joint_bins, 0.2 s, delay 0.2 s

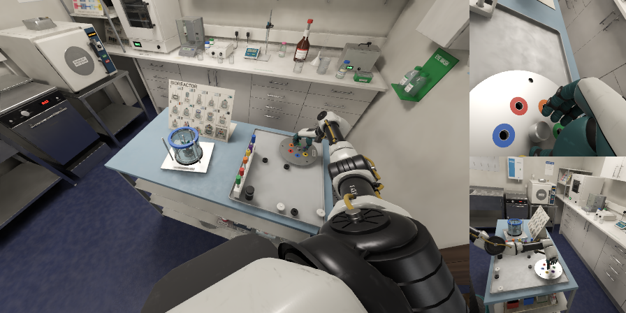R joints 31 50 45 71 -65 -56, 454 -621 54, 0 0 -100, 96 28 0, 41, tips 15 19 125, 21 75 125, 4 75 125, -12 76 122, -28 78 110. Torso joints 449. Base. Head -25 50. Camera 61 -40 688, 58 -27 -77, -42 -91 0

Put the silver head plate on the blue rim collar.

130 127 124 127 129 125 110 128 128 128 128 128 128 128 128 128 128 128 128 128 128 128 128 128 128 128 128 128
